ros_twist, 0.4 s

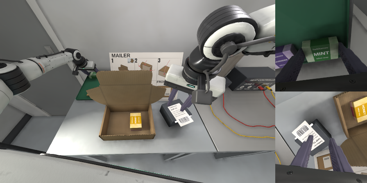R 366 -109 1062, 13 -5 -99, 35 94 0, 40. L 694 457 886, 43 5 -90, -11 99 0, 81. Base. Head 9 49. Camera 147 12 1369, 65 10 -75, 15 -99 0

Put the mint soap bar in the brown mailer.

right_twist: {linear: {x: 0.000, y: 0.000, z: 0.000}, angular: {x: 0.00, y: 0.00, z: 0.00}}
right_gripper: {position: 0.040}
left_twist: {linear: {x: -0.012, y: -0.001, z: 0.042}, angular: {x: 0.00, y: 0.00, z: 0.00}}
left_gripper: {position: 0.073}
cmd_vel: {linear: {x: 0.000, y: 0.000}, angular: {z: 0.000}}
head: {pan: 0.00, tilt: 0.00}
